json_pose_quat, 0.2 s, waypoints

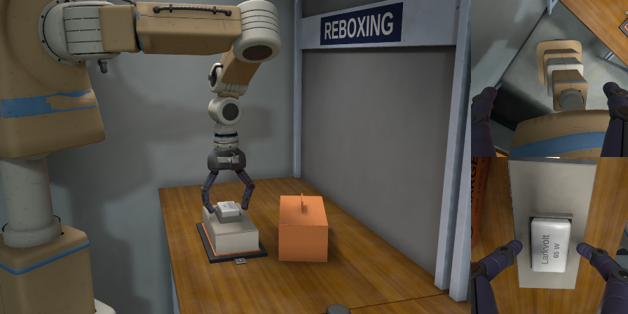R 320 -340 91, -1 0 -100, -76 65 0, 66, tips 0 -42 146, 0 41 147. L 266 100 424, 0 0 -100, 0 -100 0, 126, tips 0 75 146, 0 -74 147. Base. Camera -473 -967 459, 77 59 -24, 60 -80 -2
{"right": {"position": [0.320, -0.340, 0.091], "rotation": [0.003, 0.420, -0.907, 0.000], "gripper": 0.066, "thumb": [0.000, -0.042, 0.146], "index": [0.000, 0.041, 0.147]}, "left": {"position": [0.266, 0.100, 0.424], "rotation": [0.001, -1.000, 0.000, 0.001], "gripper": 0.126, "thumb": [0.000, 0.075, 0.146], "index": [0.000, -0.074, 0.147]}, "base": [0.000, 0.000, 0.000]}

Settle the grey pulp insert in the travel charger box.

{"right": {"position": [0.319, -0.340, 0.080], "rotation": [0.002, 0.420, -0.907, 0.000], "gripper": 0.057, "thumb": [0.000, -0.038, 0.146], "index": [0.000, 0.037, 0.147]}}
